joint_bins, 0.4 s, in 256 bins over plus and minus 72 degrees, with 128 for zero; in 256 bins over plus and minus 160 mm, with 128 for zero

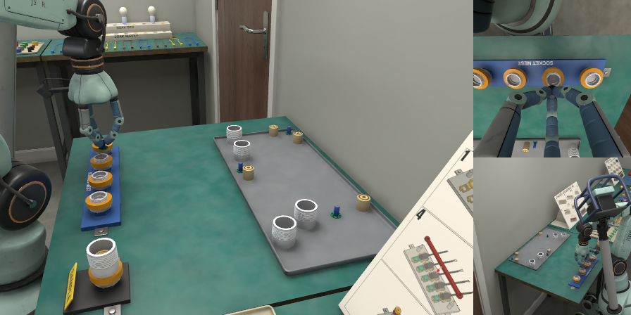R joints -53 -36 135 -12 73 -5, 155 126 90, 0 0 -100, 50 87 0, 5, tips 0 -10 146, 8 5 146, -10 6 146. Torso joints 23. Base. Camera 237 -691 444, 23 86 -46, 97 -26 0

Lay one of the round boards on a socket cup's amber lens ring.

126 127 131 128 126 131 0 128 128 128 128 128 128 128 128 128 128 128 128 128
